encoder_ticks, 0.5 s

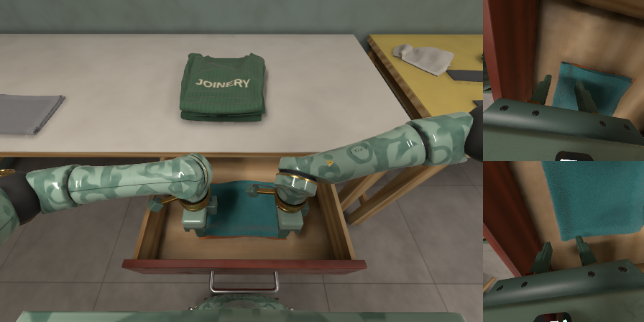R joints 90 28 -117 116 -128 78 -19, 343 -106 741, -13 0 -99, 99 -1 -13, 46. L joints 64 33 -87 115 96 -108 27, 347 104 739, -13 0 -99, 99 1 -13, 46. Torso joints 262. Base. Head 0 55. Camera 170 0 1285, 57 0 -82, 0 -100 0
3075,2368,714,3370,587,2931,1833,46,2775,2418,1059,3356,3145,819,2357,46,262,0,0,2048,2050,2675

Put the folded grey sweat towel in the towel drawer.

3225,2400,779,3433,663,3018,1788,46,2952,2427,1082,3422,3308,748,2440,46,262,0,0,2048,2050,2675
